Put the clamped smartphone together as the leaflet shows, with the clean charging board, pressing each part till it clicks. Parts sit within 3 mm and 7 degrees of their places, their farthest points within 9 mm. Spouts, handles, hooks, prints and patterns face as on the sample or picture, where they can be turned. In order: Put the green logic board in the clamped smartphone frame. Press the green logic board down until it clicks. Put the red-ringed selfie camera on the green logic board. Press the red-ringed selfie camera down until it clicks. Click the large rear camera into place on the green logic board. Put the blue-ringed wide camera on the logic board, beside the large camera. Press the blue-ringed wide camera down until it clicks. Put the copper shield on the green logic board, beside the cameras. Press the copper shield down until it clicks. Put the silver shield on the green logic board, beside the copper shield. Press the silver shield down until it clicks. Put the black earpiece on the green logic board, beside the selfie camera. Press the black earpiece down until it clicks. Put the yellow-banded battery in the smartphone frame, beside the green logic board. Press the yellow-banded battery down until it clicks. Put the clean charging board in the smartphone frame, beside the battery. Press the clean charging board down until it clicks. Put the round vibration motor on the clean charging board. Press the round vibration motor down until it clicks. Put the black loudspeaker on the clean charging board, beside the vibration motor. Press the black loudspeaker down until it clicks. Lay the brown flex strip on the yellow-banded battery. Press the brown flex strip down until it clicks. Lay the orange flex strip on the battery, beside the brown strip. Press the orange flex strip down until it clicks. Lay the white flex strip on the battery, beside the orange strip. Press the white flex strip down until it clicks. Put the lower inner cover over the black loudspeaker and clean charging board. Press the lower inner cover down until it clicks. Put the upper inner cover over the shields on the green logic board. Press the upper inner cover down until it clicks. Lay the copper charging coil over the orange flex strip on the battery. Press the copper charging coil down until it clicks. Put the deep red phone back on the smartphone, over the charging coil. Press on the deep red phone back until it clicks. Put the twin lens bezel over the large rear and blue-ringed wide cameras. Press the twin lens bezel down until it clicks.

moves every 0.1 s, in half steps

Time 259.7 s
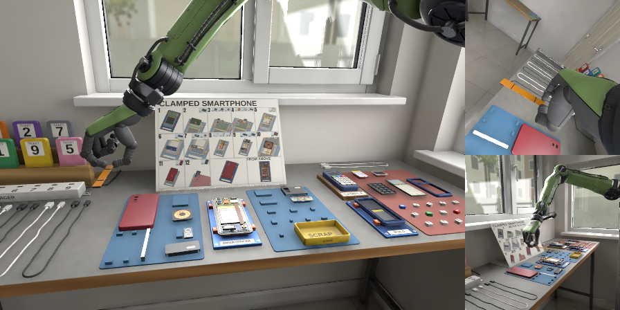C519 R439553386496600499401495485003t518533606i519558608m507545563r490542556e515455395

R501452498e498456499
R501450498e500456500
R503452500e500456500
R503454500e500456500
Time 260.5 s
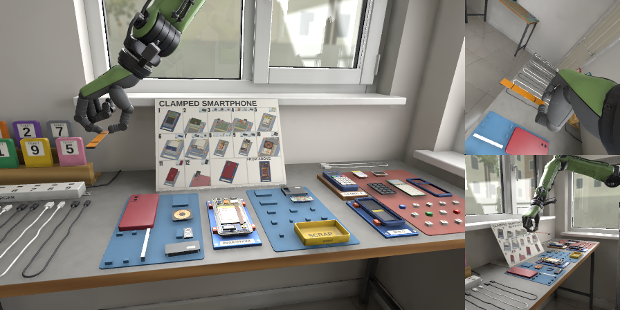C519 R439536386496600500401496486003t518533606i519558608m507545563r490542556e514436395

R500492500
R500498500
hold
hold
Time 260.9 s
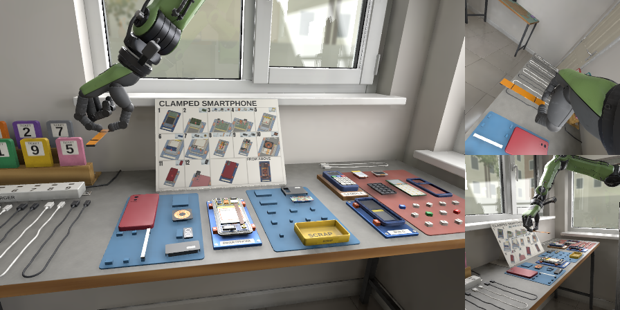C519 R439535386496600499401496486003t518533606i519558608m507545563r490542556e514435395

R515512506
R535530513
R554548525
R566556532
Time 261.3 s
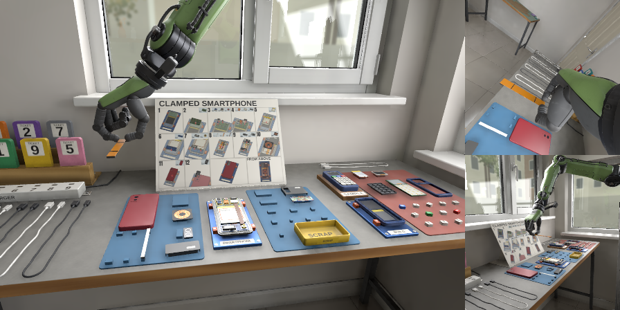C519 R448543390496600500401496486003t518533606i519558608m507545563r490542556e519439400

R572562534
R573562532
R573560532
R573560532
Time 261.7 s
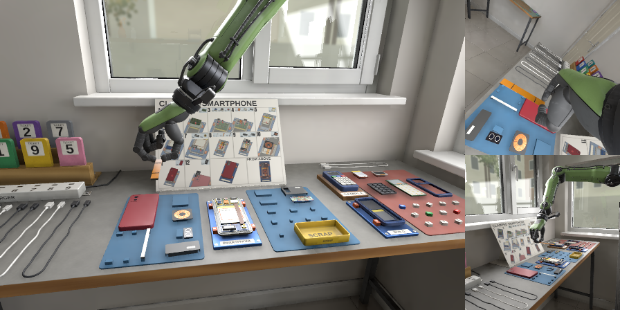C519 R464556397496600499401496486003t518533606i519558608m507545563r490542556e533452411

R573562532
R573562532
R571562532
R571560532
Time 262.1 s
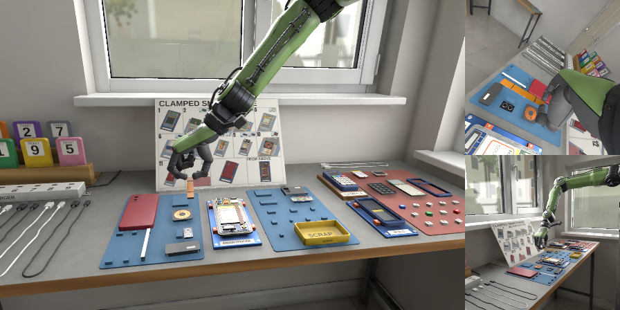C519 R479570404496600499401496486003t518533606i519558608m507545563r490542556e549465416

R572560534
R573558532
R570554530
R561546528
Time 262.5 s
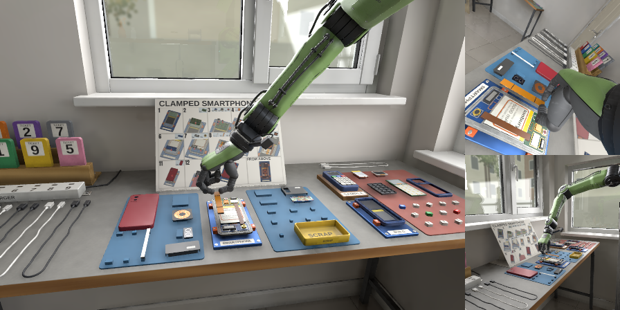C519 R494582411496600499401496486003t518533606i519558608m507545563r490542556e564477416

R546534522
R534524515
R518512506
R506502502
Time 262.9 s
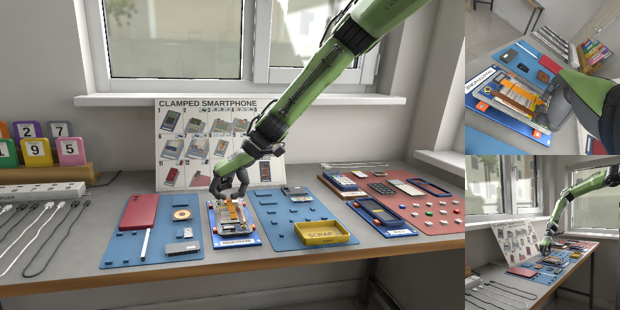C519 R500587414496600499401496486003t518533606i519558608m507545563r490542556e570482415

hold
hold
R500500500
R500508500e500508500
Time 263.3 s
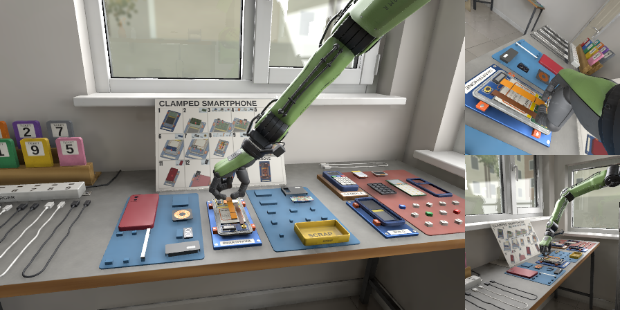C519 R501587414497600500401497486003t518533606i519558608m507545563r490542556e570482415

R500520500e500520500
R500526500e500526500
R498520499e500520500
hold
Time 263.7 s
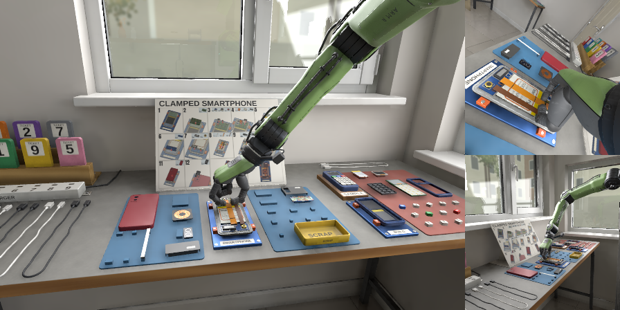C519 R500591414497600500401496486003t517534606i518558608m507545563r490542556e570486415

hold
hold
hold
R500500500
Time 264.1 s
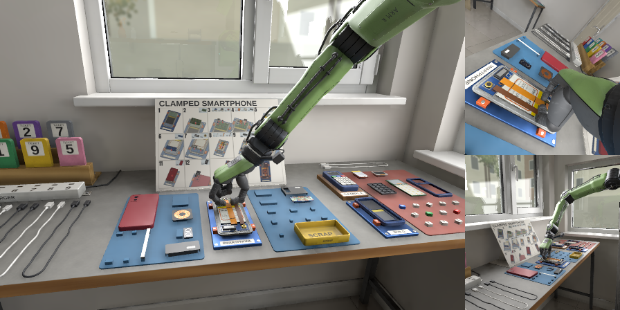C519 R500591414497600500401497486003t517534606i518558608m507545563r490542556e570486415

hold
hold
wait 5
Rt500503499i501494497r500501500
Rt500501499i500497498
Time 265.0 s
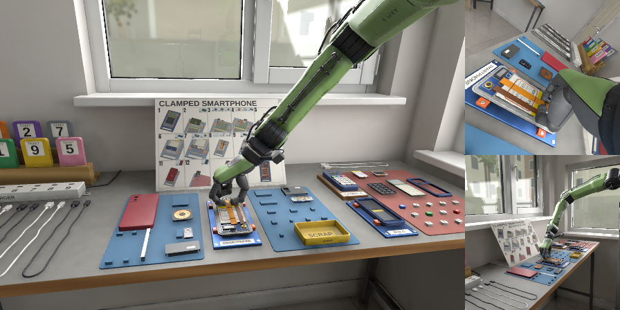C519 R500591414497600500401497486003t517534606i518558608m507545563r490543556e570486415

Rt500499500i500501500r500499500
Rt500498500i500502500r500499500
Rt500497500i500503500
Rt500496501i500504500
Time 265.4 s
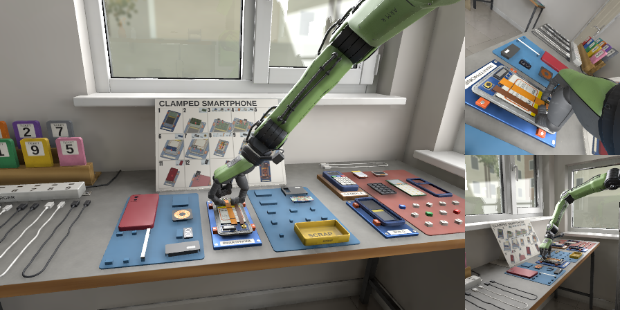C519 R500591414497600500401497486006t517532605i518561608m507545563r490542556e570486415

Rt500496501
hold
Rt500497501
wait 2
R500498500t500498501
R500488500e500488500
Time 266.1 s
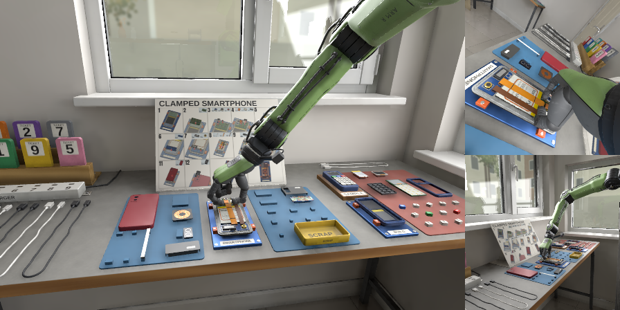C519 R500591414497600500401497486010t517529606i518563608m507545563r490542556e570486415

R500472500e503472500
R501458498t500502500i499501500m500499504r500499503e500458500
R501454498m500499506r500499505e500454500
R501460498m500500506r500499507e500460500
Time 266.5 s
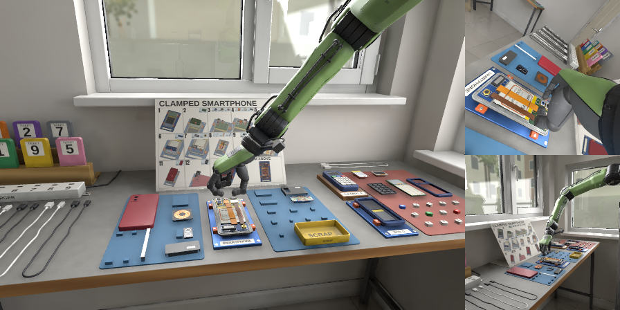C519 R500583414497600500401497486009t517529606i518564608m507544566r490541559e570478415

R501476498m500500506r500499506e500476500
Rm500500505r500499504
Rm500500504r500500503
hold
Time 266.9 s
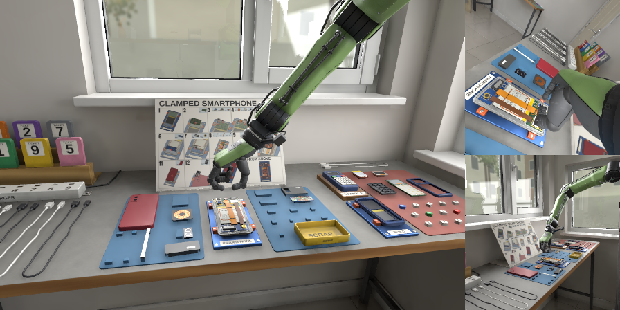C519 R501580414497600500401497486009t517530606i517564608m507544573r490540565e570476415

Rr500500501
R500500500
Rt504502501i500503501m500500501
Rt524514502i498520508m499502517r500499506
Rt542531495i501551506m497526545r499506531
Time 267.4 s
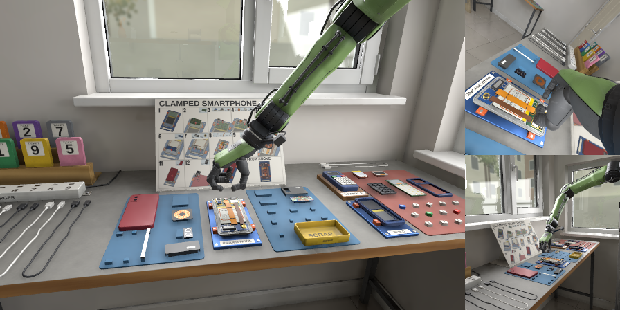C519 R500580414496600500401496486009t520531607i517566609m507543575r490540566e570476415

Rt542546482i503567491m497578544r495547553
Rt521553470i508552482m499605507r494598527
Rt497545470i509527483r494590501
Rt488528480i507510491
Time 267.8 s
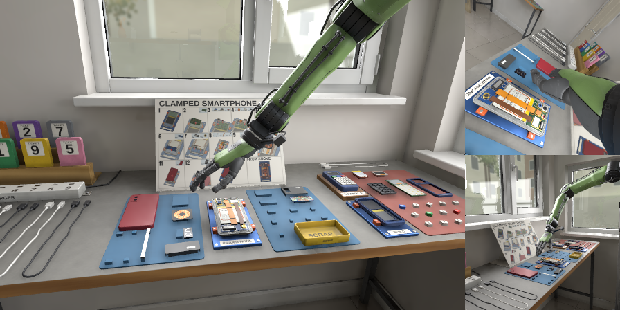C519 R500580414496600500401496486035t567592581i523640601m504645611r484627612e570476415

Rt494510491i502500500m501506494r499512491
Rt498495504i494478519m500479514r500494504
Rt495478513i491446530m499431519r502456517
Rt483464514i492419522m501402487r505414497
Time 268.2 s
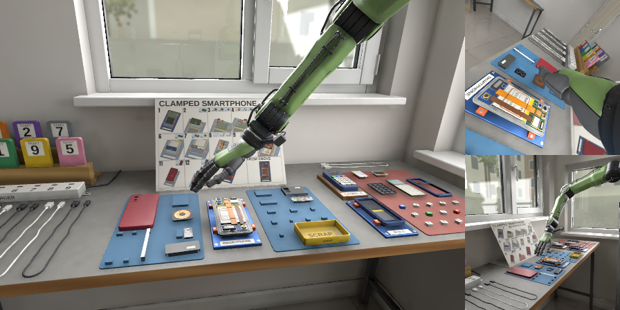C519 R500580414496600500401496486019t558599577i522629611m504637616r483632608e570476415

Rt471456503i497435508m502422457r506416459
Rt472463496i500464498m503465457r505453447
Rt482477495
Rt490489498i500497499m500498493
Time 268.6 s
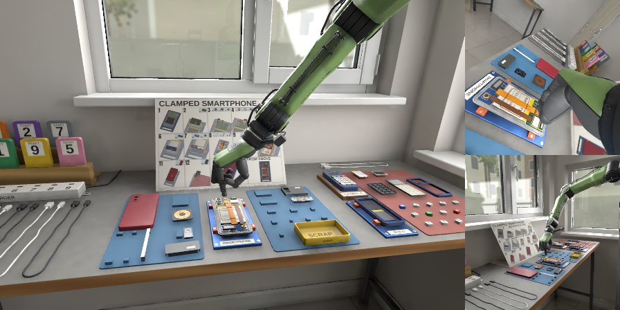C519 R500580414496600500401496486000t525548583i516554626m506544579r490540569e570476415

Rt496496497m500500496r500500497
R503500490t498498498i500498500m500500497
R507504470500500497500i500498499
R512504457501500496500i501495499m500500499
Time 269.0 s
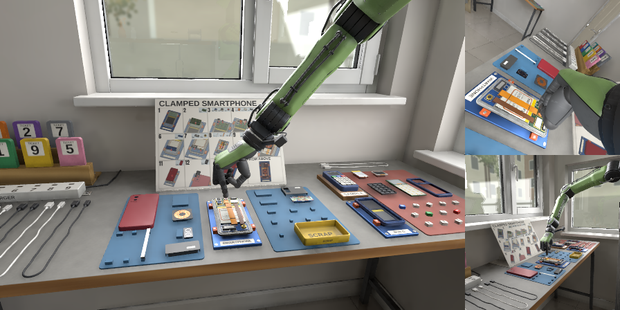C519 R501581411497600499401497486000t521544581i517551625m506544575r490540566e571476415

R513502452502500494500
R511500461
hold
R501500496
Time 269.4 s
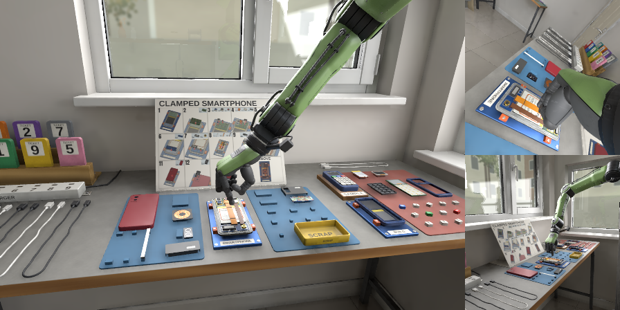C519 R503581403500600500401500486000t521544581i517548625m506544575r490540566e571475415

hold
hold
R500504500e496504502
R500516500e496516502
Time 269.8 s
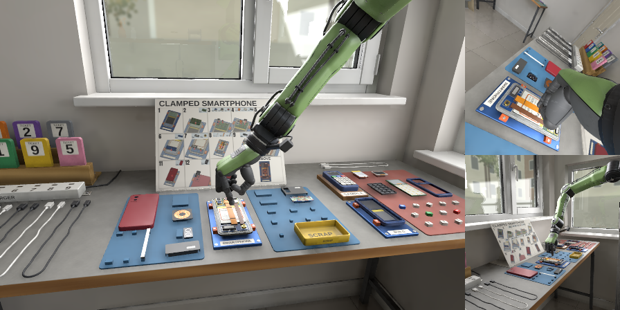C519 R503581403500600500401500486000t521544581i517548625m506544575r490540566e571476415

R500530500e497528500
R500532500e497530500
R498520499e497520500
hold
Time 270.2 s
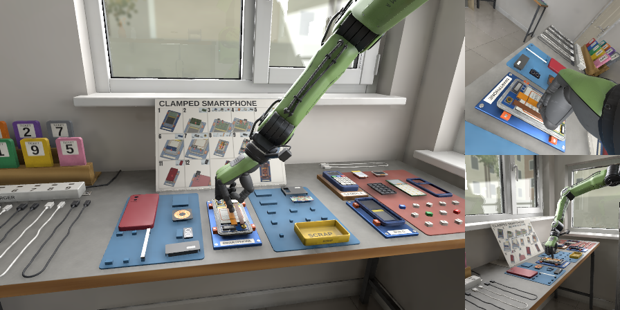C519 R503586403500600500401500486000t521544581i518545624m506544575r490540566e570481415

Ri500502501
hold
Ri499503501
Ri499504501
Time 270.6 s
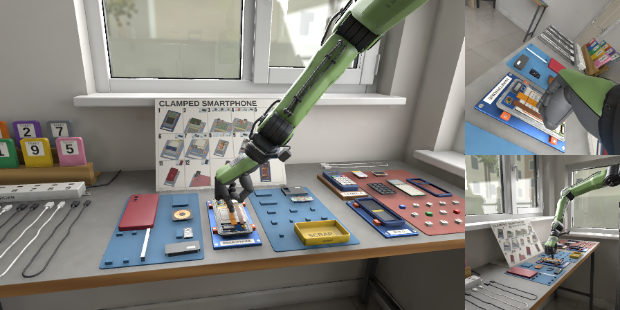C519 R503586403500600500401500486000t521544581i518545624m506544575r490540566e571481415

R503498500
R503486500e503484500
R502472501e500472500
R503470500i500502501e500470500
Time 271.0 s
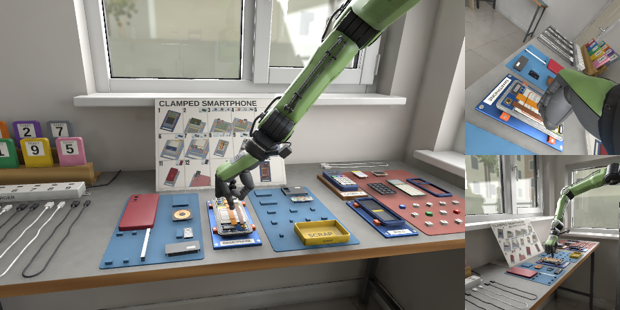C519 R503585403500600500401500486000t521544581i518546624m506544575r490540566e571478415

R501482498
hold
hold
hold
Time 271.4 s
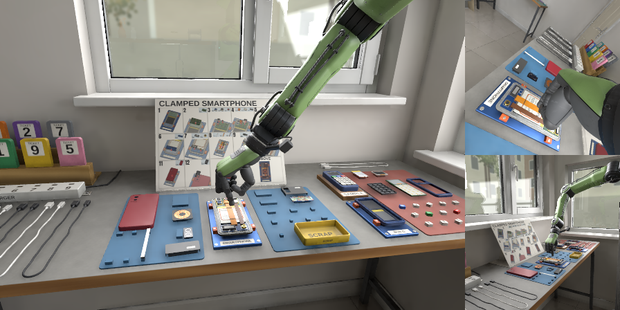C519 R503582403500600500401500486000t521544581i518548625m506544575r490540566e571476415

hold
hold
Rt500501505i499506502
Rt498495524i497523504
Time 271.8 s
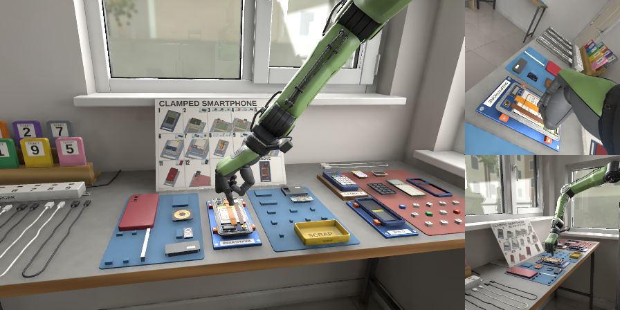C519 R503581403500600500401500486000t521544582i517549625m506544575r490540566e571476415

Rt496473541i497543503
Rt495449535i499549498
Rt496453517i500536495
Rt498469501
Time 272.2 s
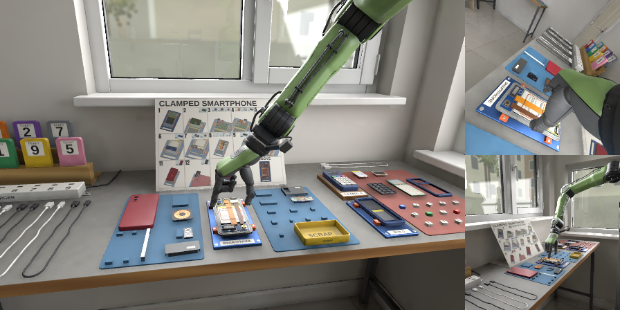C519 R503582403500600500401500486046t517508625i515595627m506544575r490540566e571476415

Ri500506498
hold
hold
R482486494t500504501i500496501
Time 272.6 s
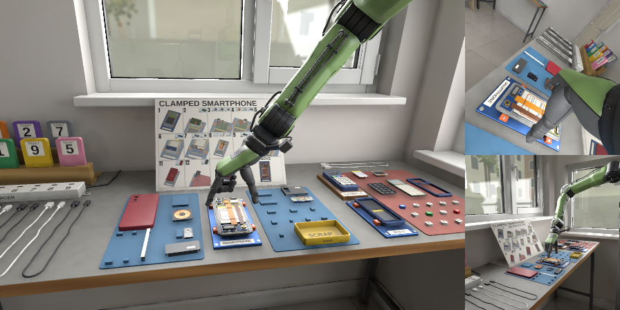C519 R503582403500600500401500486072t515488623i515606624m506544575r490540566e571476415

R462470487t500515501i500484501
R440454480499502502500t500516499i500483498
R427444478t500513495i500487493
R421438476499500504500t500511488i501487483
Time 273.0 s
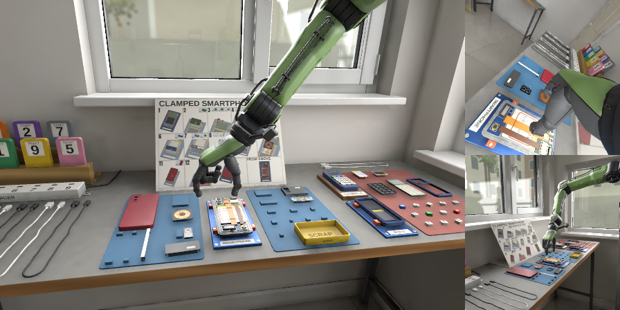C519 R492573400499600500401499487045t515505622i515586622m506544575r490540566e560468417

R422436474499500504500t500511485i501489486
R423436476500502503500t501511488i501491491
R423436476500502503500t501512493i501491498
R423436476t501509498i502488500
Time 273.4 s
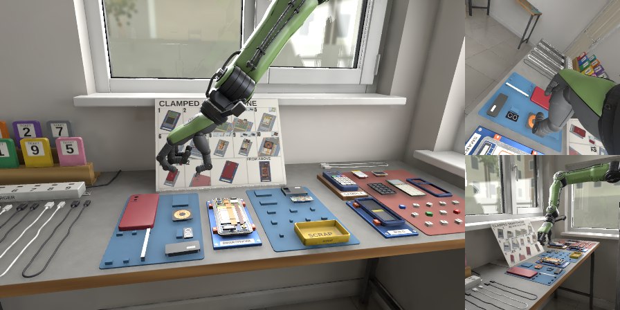C519 R475559395497600500401497487024t516519607i517572608m506544575r490540566e544455415

R425436477499502504500t501510499i501489500
R429440478i501495500
R437446481t500505500i500497500
R454458485499500502500t500501500
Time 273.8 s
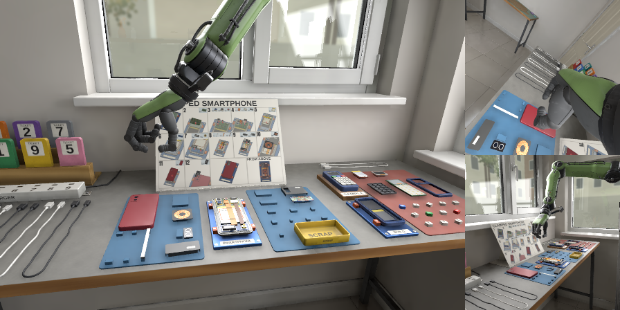C519 R459546390495600499401495488009t517530606i518563608m506543574r490540566e529443408

R467470491t500497499i501495498m500500499r500500499
R484484495t501500500i500499500m501500500r500499500
Rt501500500i500499500r500499500
Rt500503499i500498499m500500499r500500499
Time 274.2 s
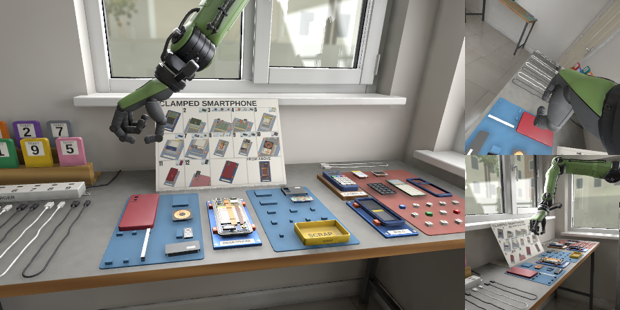C519 R455542388495600499401495488008t518529606i518561608m507543574r490540566e526439406

Rt500502500i500500499m499500500r500501500
Rt500502499i500498499r500501500
R501506498t500500501i500501501m500500501r500500501e502506501
R501516498t500502500i500498500m500500499r500500499e500518500
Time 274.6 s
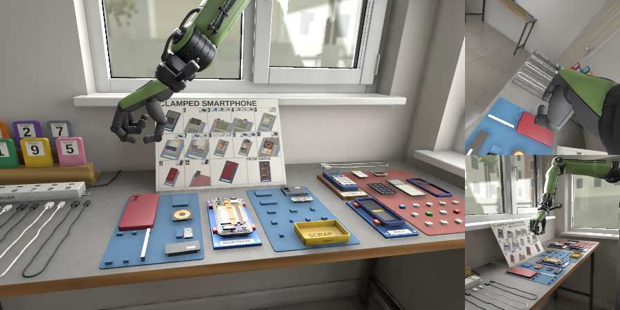C519 R455543388494600499401494488005t518532606i518560607m506543574r490541566e526440406

R500530500t500501501i500502501m500500501r500500501e500530500
R498540499e498538499
R498550499m500500501r500500501e495542496
R498558499e490542493
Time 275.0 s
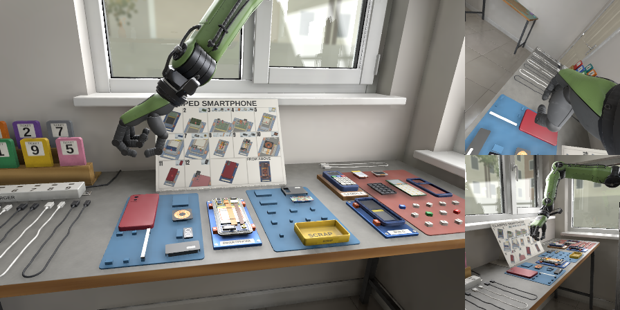C519 R455551388495600499401495489005t518532607i518561608m506543575r490540567e526448406

R498554499e494542495
R496548499e498544499
R497548500e500544500
R497548500e500544500
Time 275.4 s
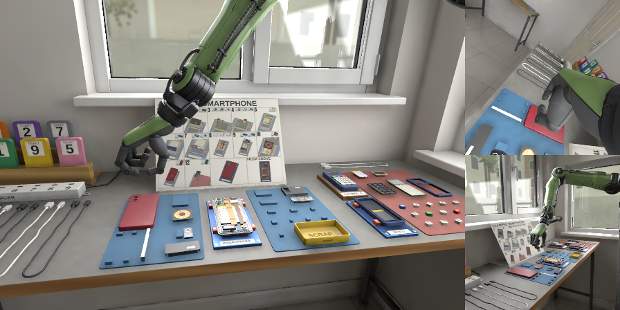C519 R455561388496600500401496489005t518533607i518561608m506543575r490540567e525457405

R498550499e498544499
R497548498e500544500
R497550498e498544499
R498550499e500544500
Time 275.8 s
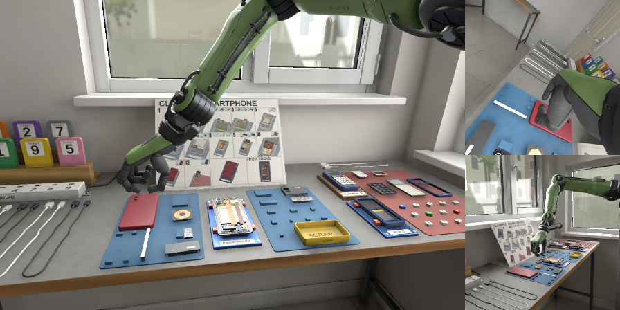C519 R455570388496600500401496489005t518533607i518561608m506543575r490540567e525467405

R497550500e500544500
R496548499e500544500
R497548498e500544500
R497544498e503546502
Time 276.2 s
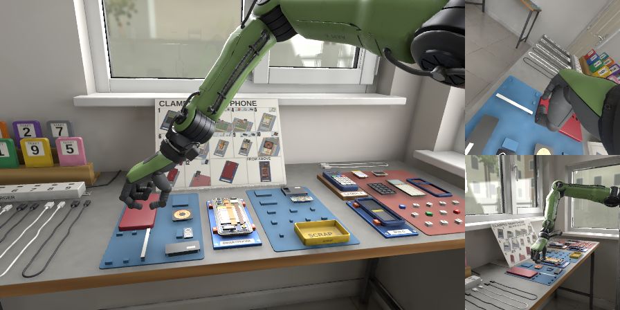C519 R455581388496600500401496489005t518533607i518561608m506543575r490540567e525477405

R497534500e510544507
R498520499e506528505
R500508500e503510502
hold
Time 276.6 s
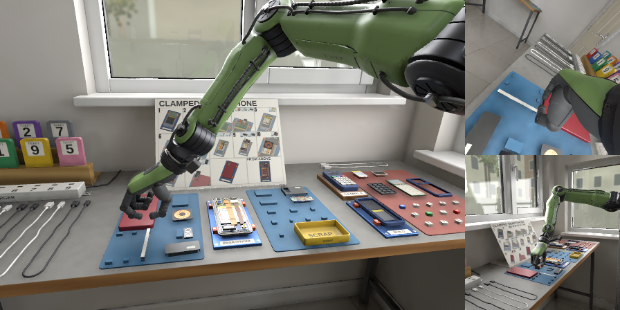C519 R454586388494600499401494488005t518533607i518561608m506543575r490540567e526484406

hold
hold
R500512500e502512501
R501528498e500528500
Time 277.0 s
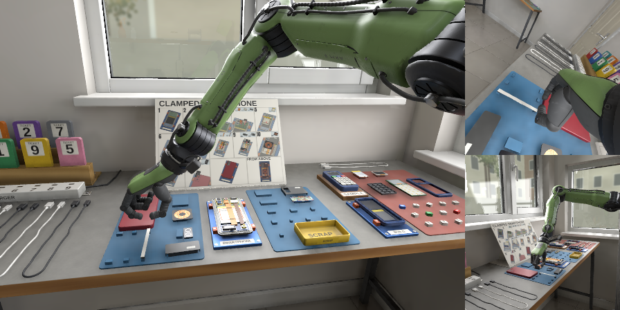C519 R455587388494600499401494488005t518533607i518561608m506543575r490540567e526484406

R500540500e500540500
R500538500e500538500
R500526500e500526500
hold
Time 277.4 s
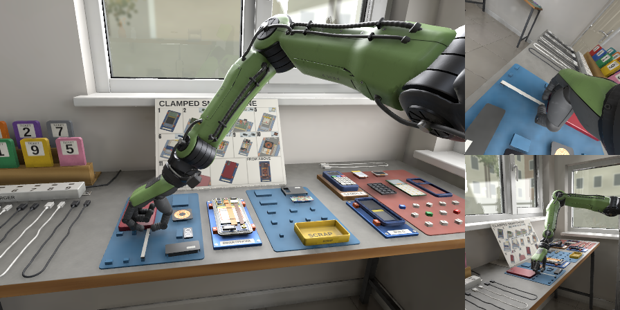C519 R455594388495600499401494488005t518533607i518561608m506543575r490540567e526492406

hold
hold
hold
R500500500t500504500i500497500
